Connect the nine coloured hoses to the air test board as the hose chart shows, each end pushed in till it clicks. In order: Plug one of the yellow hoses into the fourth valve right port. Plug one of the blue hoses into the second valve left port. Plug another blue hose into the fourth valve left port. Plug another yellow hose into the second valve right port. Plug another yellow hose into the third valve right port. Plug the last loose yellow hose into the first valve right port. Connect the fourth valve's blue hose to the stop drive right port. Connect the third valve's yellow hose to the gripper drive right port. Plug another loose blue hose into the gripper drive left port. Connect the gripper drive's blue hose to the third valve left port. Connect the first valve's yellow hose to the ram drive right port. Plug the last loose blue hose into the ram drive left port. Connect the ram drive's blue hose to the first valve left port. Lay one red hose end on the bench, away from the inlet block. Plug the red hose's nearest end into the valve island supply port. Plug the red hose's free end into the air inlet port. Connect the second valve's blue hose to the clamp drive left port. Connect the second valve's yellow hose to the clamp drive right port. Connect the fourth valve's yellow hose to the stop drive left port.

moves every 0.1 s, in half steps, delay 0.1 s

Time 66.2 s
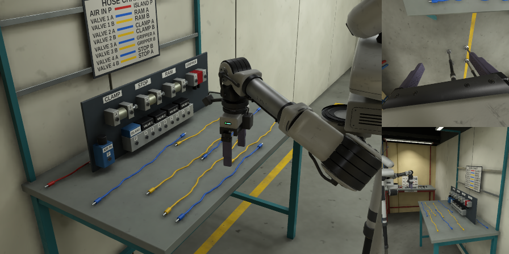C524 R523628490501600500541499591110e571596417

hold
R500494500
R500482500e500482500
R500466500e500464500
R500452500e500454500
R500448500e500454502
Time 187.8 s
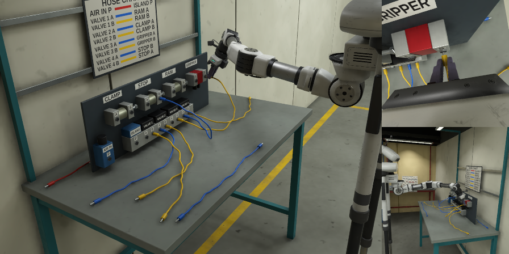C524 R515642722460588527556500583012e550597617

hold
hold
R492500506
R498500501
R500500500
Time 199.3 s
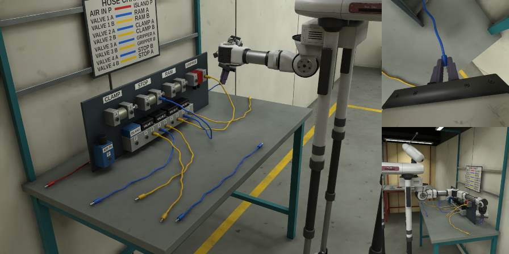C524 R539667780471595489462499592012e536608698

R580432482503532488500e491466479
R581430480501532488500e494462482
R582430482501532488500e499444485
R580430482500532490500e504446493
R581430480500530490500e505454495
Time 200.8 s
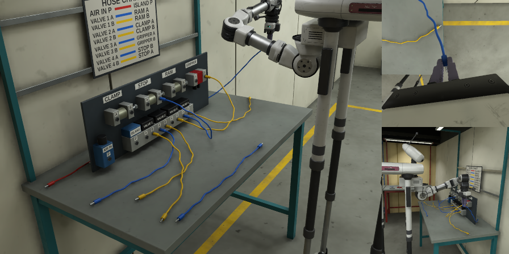C524 R598617766496600502540500592012e542581699

R515488497
hold
hold
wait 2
B497502500
B489506500
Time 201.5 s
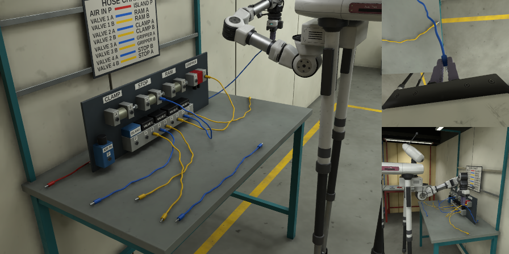C524 R600616765497600502542500591012e543581699

B478511500
B467516500
B457521500
R502498499 B450525500
B444528501
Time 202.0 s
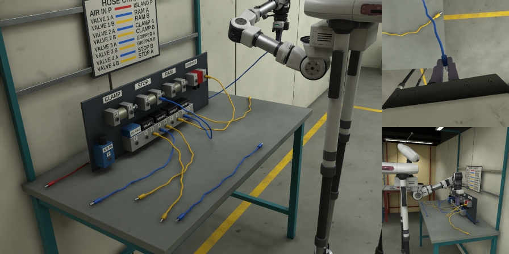C524 R609616751497600502542500591012e553581682

B442529501
B441529500
B444528500
B449526500
B456522500
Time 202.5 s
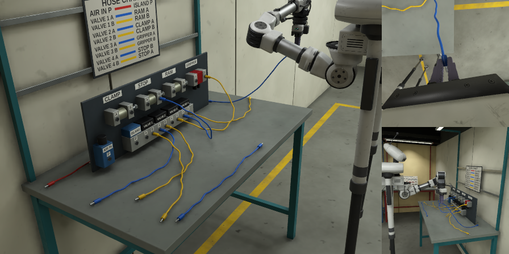C524 R625616721497600502542499591012e569581652

B465518500
B475513500
R498502501498500500500 B487507500
hold
hold
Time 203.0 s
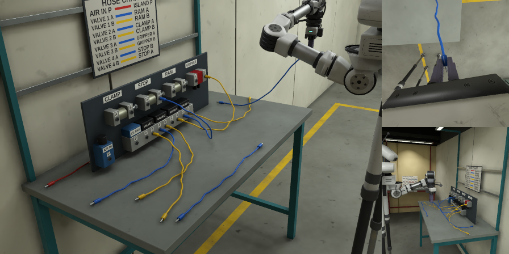C524 R633615706497600502542500591012e576581641

hold
hold
hold
hold
hold
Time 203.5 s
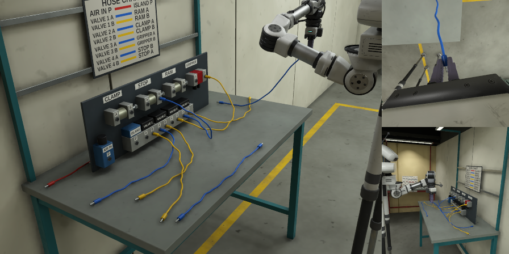C524 R633616707497600501542500591012e575581641

hold
hold
hold
hold
R489512487500504500500
R478526472500508500500
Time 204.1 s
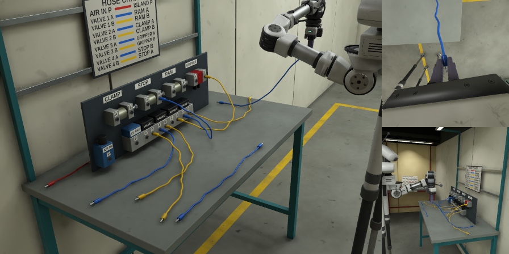C524 R632617706497600501543500590012e575582640

R463542456501514502500e464522451
R455556448501522502500e461508429
R450566441501526502500e458518418
R449570439501528502500e458536418
R447572438501528502500
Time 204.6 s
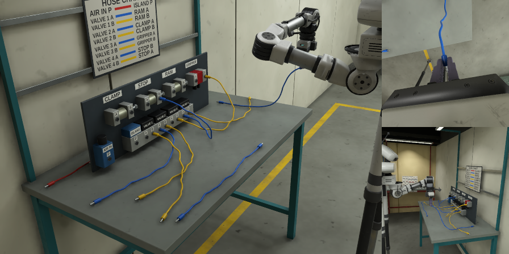C524 R620632692496600504559500581012e564588622

R447572438501528502500
R449572439501530502500
R449572439501530504500
R449574439503528503500e487550398
R451574439503528503500
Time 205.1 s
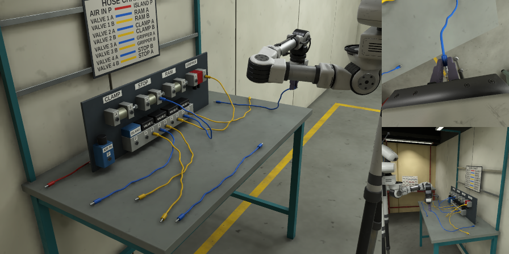C524 R606652676495600507578500562012e557604598

R449572439503528503500
R451572439501528502500
R451574439501528502500
R451574439503528503500
R450572441504528501500e536534391
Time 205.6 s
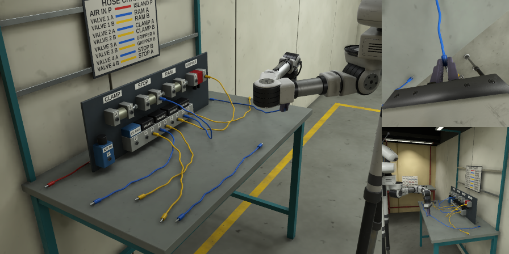C524 R592672660495599511592500540012e561618569

R454570444504528501500e540524400
R458564451501524502500
R465554459501520502500
R473540467502514500500
R481530477502508500500
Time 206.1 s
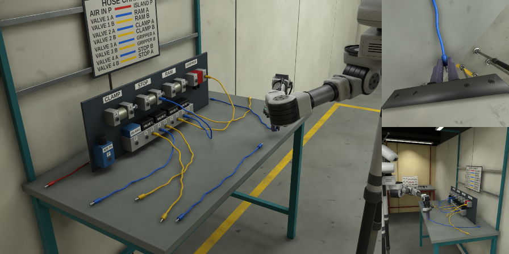C524 R582687647497599515598500520012e570623549

R491516488
hold
hold
R498500500
hold
hold
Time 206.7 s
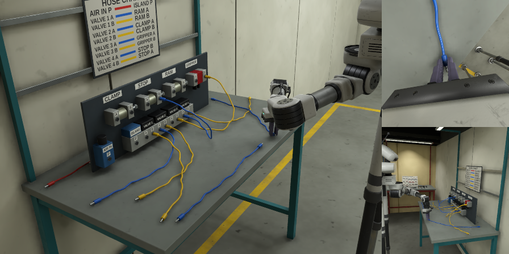C524 R581689646497599515598500519012e572624547

hold
hold
hold
hold
R500500500500502500514
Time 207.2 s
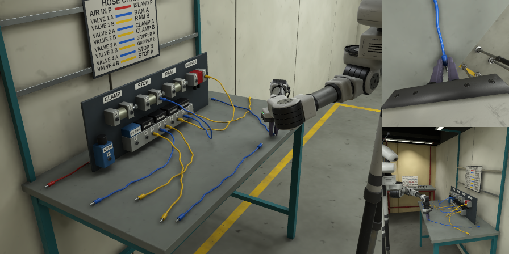C524 R581689646497599515598500519012e572624547

hold
hold
hold
hold
hold
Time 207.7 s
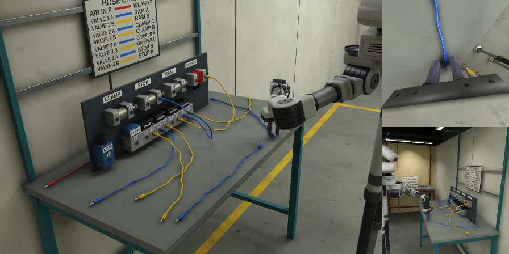C524 R581689646497599515598500518026e572624547

R500498500
R502490500500504500500
R502484500500512500500
R502486500502524500500
R501492502504534501500
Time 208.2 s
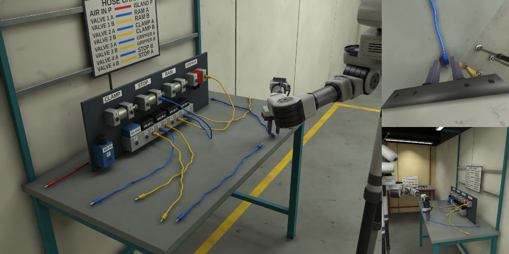C524 R581687646499599516600500509026e572622547

R504494501506540501500
R504496501504540499500
R502496500504540499500
R502496500504540499500
R504494499504540499500
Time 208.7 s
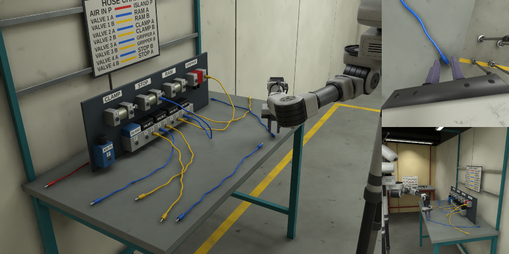C524 R582686646505598519596500473026e573621544

R504494499504538499500
R502496500504538499500
R502496500505540497500e500494502
R502496500505540497500
R502496499503540497500
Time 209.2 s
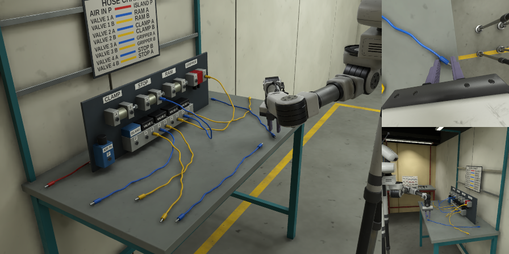C524 R582684646515597520580500441026e573619544

R502496499502538499500
R502496499503538497500
R502496499503540497500
R500496498503540497500
R500496498503540497500
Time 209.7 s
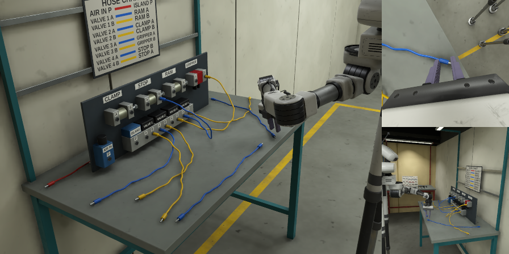C524 R583683646524596516554500416026e572620546

R500496498501538496500
R502494500501538496500e487496520
R500496500501540496500
R500496498501540496500
R500496498501538496500
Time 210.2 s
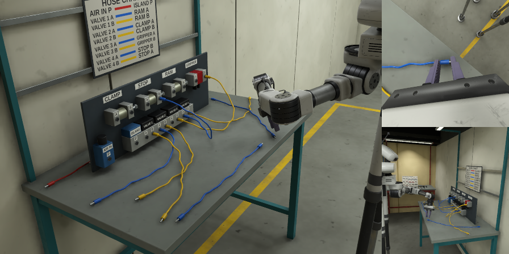C524 R583682645532595507521500402026e569620551

R500496498501538496500
R498496500499540494500e485496529
R498496500499540496500
R498498500499540496500
R498498500499540496500
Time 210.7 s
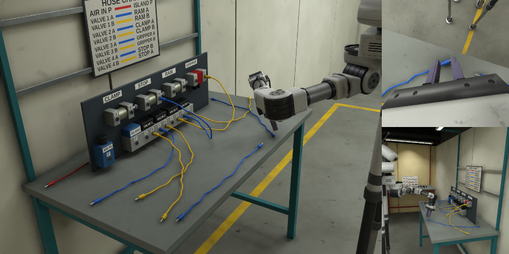C524 R583681645536593494484500401026e565620558

R498496500499538496500e486494534
R500496500499538496500
R498496500497540495500
R496498501497540497500
R495500503497538497500e487490538
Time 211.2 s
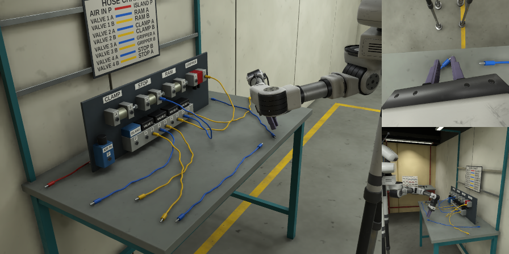C524 R582680645535591480450500413026e562619567

R498500501497538497500
R498500501497540495500
R498502501497540495500e489482537
R498504501497540497500e488456540
R498504500496540499500
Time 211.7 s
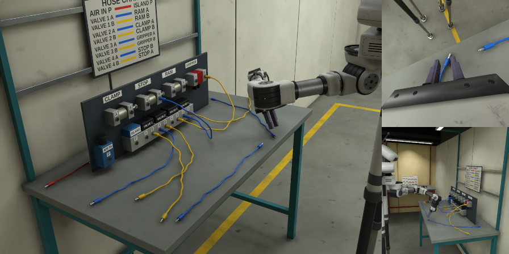C524 R582680646529589466423500437026e559614577

R496504499497538497500
R496504501497538497500
R498504500496540499500e496456544
R498504500496540499500
R496504499496536499500
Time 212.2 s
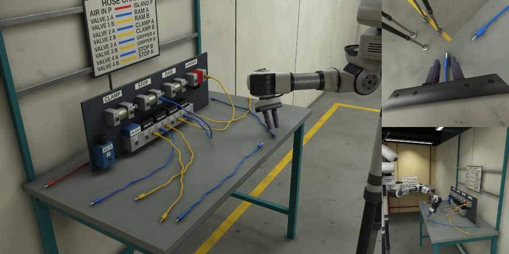C524 R581681646515588454405500468026e558607586

R498510501496526499500e497498520
R498512501498516500500e499498520
hold
R500502500500502500500
hold
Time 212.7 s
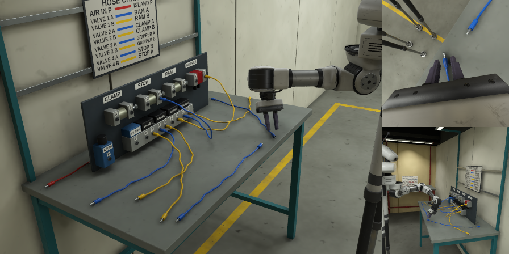C524 R581683646509587451402500481026e557607590

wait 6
R501510502500502500500
R503520505500504500500
R505530505500504500500
R503532503500504500500
R501526502
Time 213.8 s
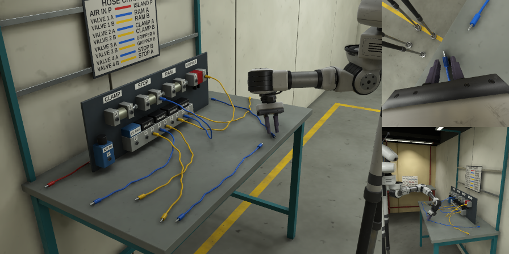C524 R581688647508587451401500484026e557610592

R500518502
R500510500
hold
R500506500500500500474
hold
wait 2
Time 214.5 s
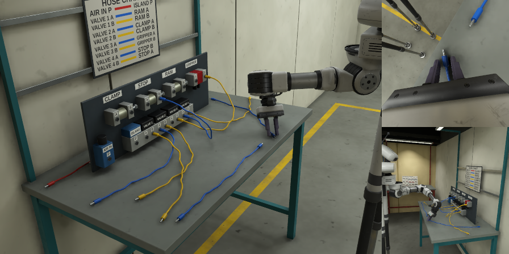C524 R581690647508586450401500485026e557611592

hold
hold
hold
hold
R508494494500492500500
R515480487500484500500
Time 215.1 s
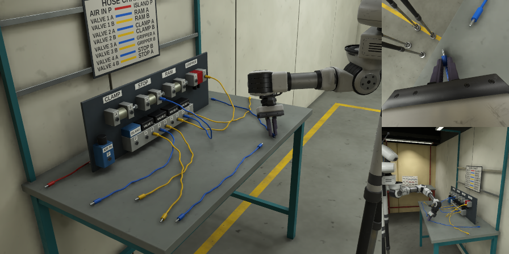C524 R582690647509586451402500483012e557611592

R517468488500474500500
R517464490500466500500
R514464493500462500500e503478470
R509462496500462500500
R504462499500462500500
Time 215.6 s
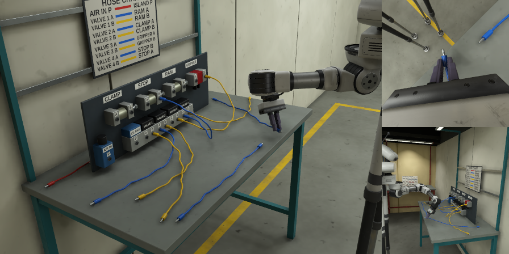C524 R586681644522587456411500455012e558607584

R501464502500460500500
R498462508500460500500e506486477
R494464509500462498500e506484475
R489466512500462498500e506484477
R487466513500460500500e506484483
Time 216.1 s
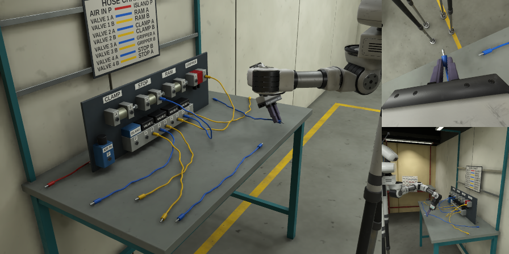C524 R585671646537587467432500426012e559604577

R484470517498462500500e505484487
R481472518500462500500
R479474520500462500500
R479476520500460500500
R477478521500460500500e505488489
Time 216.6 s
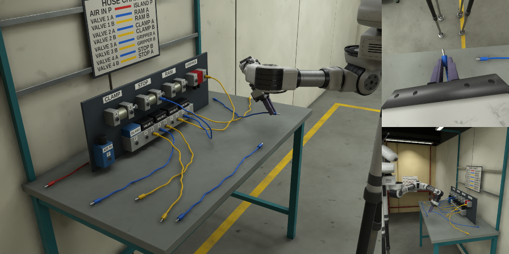C524 R580663651546587481463500407012e560601573

R477480521500462500500
R476480523500462500500
R474480523500462500500
R472480522500462500500e505488489
R472482522500462500500e505486489
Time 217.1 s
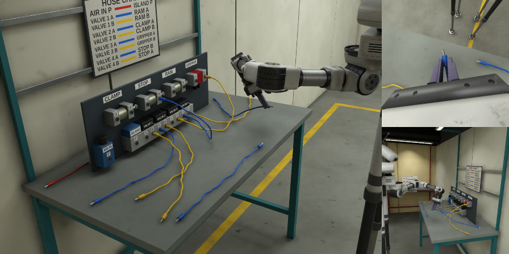C524 R573658657550587498497500400012e562598570

R474484525502460500500e505490489
R474486525502460500500e505492489
R472486524500462500500e506486491
R470486524500462500500
R470486524500462500500
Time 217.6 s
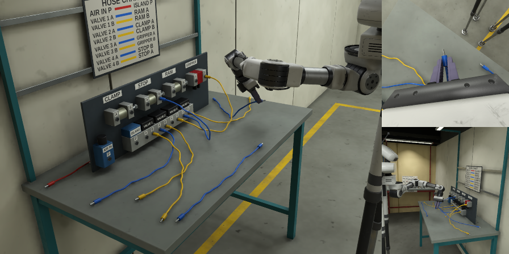C524 R565654664547587516532500405012e563595567

R470486524500462500500
R469486526500460500500e506480493
R469488526500460502500
R470488524500462502500
R470490524500462500500
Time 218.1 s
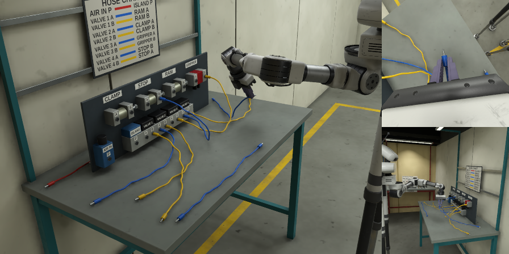C524 R557650670539587531563500422012e564591566

R468488523502462500500e507478497
R468490523502460500500
R470490524500460500500
R469490526500462500500
R467490525500462502500e506470510
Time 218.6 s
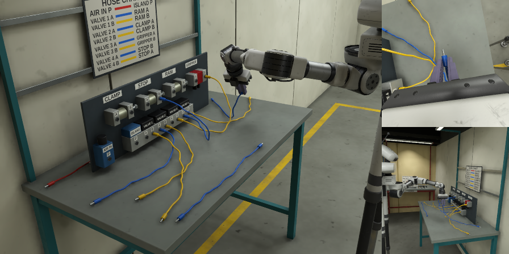C524 R549647676526586543586500449012e565586566

R466490523500462502500e502482509
R468490523500462500500e498496508
R468492523500460500500e500492510
R466494523500460500500e500492510
R466492523500462502500e497496514
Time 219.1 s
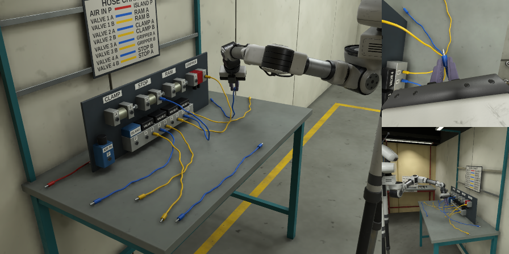C524 R540645682509587549599500483012e566583569

R465492525500462502500e494502515
R466492523500462500500e496498518
R468494523500462500500e493504519
R466494523500460500500e495498521
R466494523500460502500e493504523
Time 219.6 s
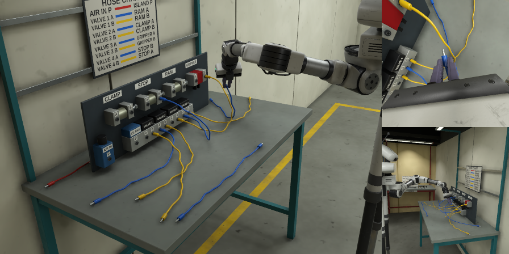C524 R531643689491587549598500518012e564583574

R468494521500464502500e494500525
R480496514502478500500
R493498504500492500500
R499500498500498500500
hold
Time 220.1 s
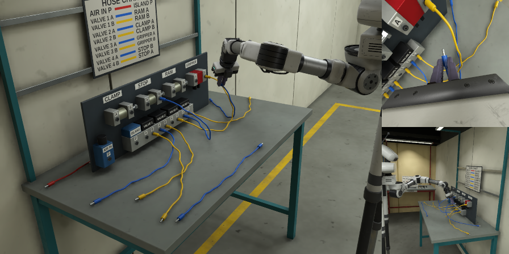C524 R527642691483587547594500535012e563583577

R500500500
R500498502500498500500
R488498509500484500500
R474496516500470500500e494502527
R466496523500462500500e493502537
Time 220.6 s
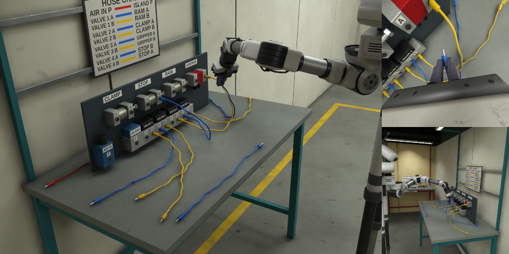C524 R524642693478587545589500545012e563583580

R466498523498460500500e496496542
R466496521500462502500e494504544
R466496521500462502500e492512543
R466500521500462502500e497500549
R466502521500464500500
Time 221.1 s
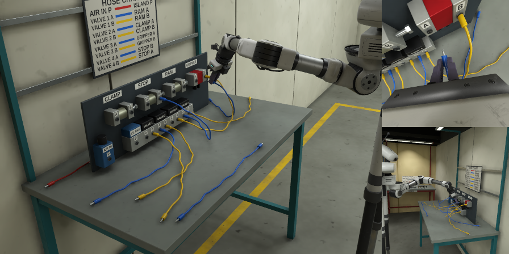C524 R515642699464587534568500573012e561584592

R468504521500474500500
R473506518500484500500
R483506510
hold
hold
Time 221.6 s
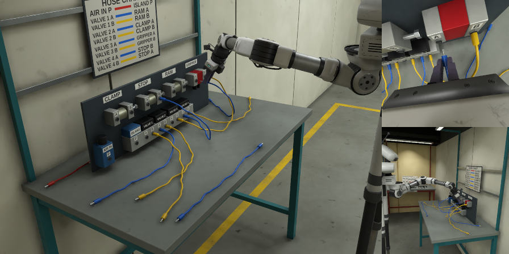C524 R510643703459587529558500582012e561585599

hold
hold
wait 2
R487498503
R476496507
R477498509
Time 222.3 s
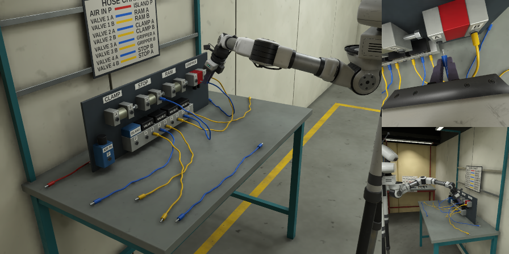C524 R508642703459587529558500582012e561586601

R486500509
R490500508
R490500506
hold
hold
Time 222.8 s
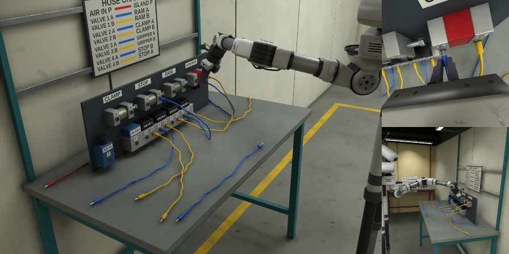C524 R505642705460587529558500582012e560587603

hold
R490498508
R480500514
R475500517e502500525
R477500517e503498521
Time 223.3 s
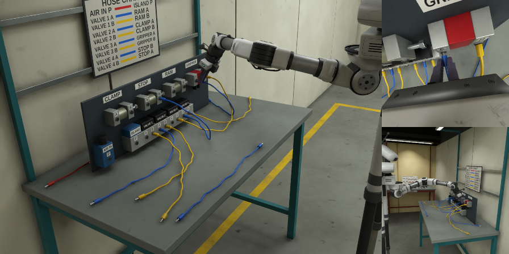C524 R503642706461587528558500582012e561588606

R480500516e501504515
hold
R490500506
R495500503
R500498500503500505500
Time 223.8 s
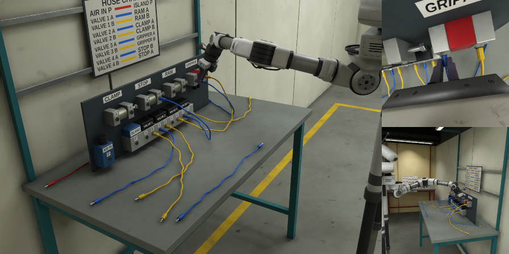C524 R502642706461588528557500582012e561588606

R502498499
R502498499
hold
hold
R502498499500500500514
hold
